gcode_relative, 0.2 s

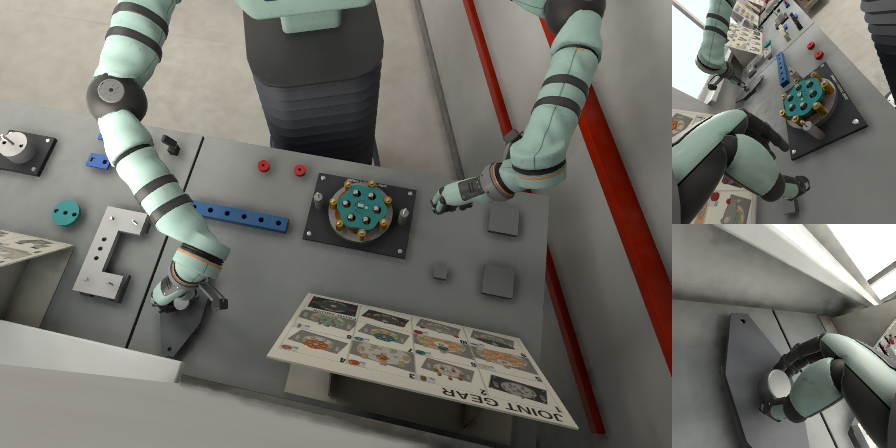R 625 -331 35, 0 0 -100, 17 -99 0, 31, tips 13 18 105, 20 61 106, 5 61 106. L 539 205 119, 0 0 -100, 0 100 0, 22, tips 13 -15 104, 13 -63 105, 5 -37 63. Base. Camera 851 -31 924, -36 2 -93, 13 99 -3

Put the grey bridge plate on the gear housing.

T1 G91 G1 X0.9 Y-0.5 Z0.2 A0.0 B0.1 C0.1 S21.3
T1 M100 (thumb) 0.1 2.5 0.1
T1 M100 (index) 0.0 -6.3 0.0
T1 M100 (middle) 0.0 -4.9 0.0
T2 G91 G1 X0.0 Y0.0 Z0.0 A0.0 B0.0 C0.0 S22.1
